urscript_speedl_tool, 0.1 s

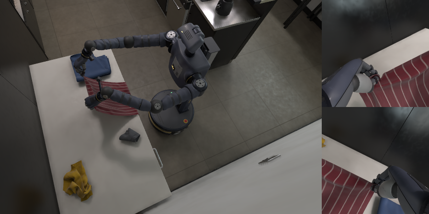R -427 1199 785, 9 97 -25, -92 -2 -40, 0, tips 17 48 124, 22 56 127, 5 46 124, -12 47 122, -28 49 110. L -331 1201 565, -12 96 24, 92 1 39, 0, tips 17 -53 119, 21 -62 127, 3 -55 123, -12 -52 121, -28 -54 110. Base. Camera 2252, 10 90 42, 99 -11 0

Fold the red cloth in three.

speedl(in_tool([0.000, 0.019, -0.004, 0.04, 0.00, 0.01]), a=5) # right
rq_move(255) # right
set_thumb([0.000, 0.000, 0.000]) # right
set_index([0.000, 0.000, 0.000]) # right
set_middle([0.000, 0.000, 0.000]) # right
set_ring([0.000, 0.000, 0.000]) # right
set_little([0.000, 0.000, 0.000]) # right
speedl(in_tool([0.001, -0.019, -0.003, 0.00, 0.00, 0.00]), a=5) # left
rq_move(255) # left
set_thumb([0.000, 0.000, 0.000]) # left
set_index([0.000, 0.000, 0.000]) # left
set_middle([0.000, 0.000, 0.000]) # left
set_ring([0.000, 0.000, 0.000]) # left
set_little([0.000, 0.000, 0.000]) # left
set_base([0.000, 0.000, 0.00])
